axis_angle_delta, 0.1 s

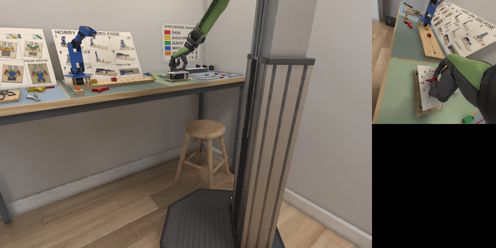R 252 -496 851, 5 8 -100, 99 14 6, 3, tips 18 34 106, 19 58 108, 6 45 63, -10 43 56. Base. Camera 91 654 990, 9 -93 -37, -100 -10 0

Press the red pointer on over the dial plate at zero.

position: 0.0 0.0 -0.2; rotation: -0.70 -0.70 0.11 1.0; gripper: 0.0; thumb: 0.1 0.6 -0.2; index: 0.1 -0.8 -0.5; middle: 0.0 0.0 0.0; ring: 0.0 -0.1 0.0
base: 0.0 0.0 0.0
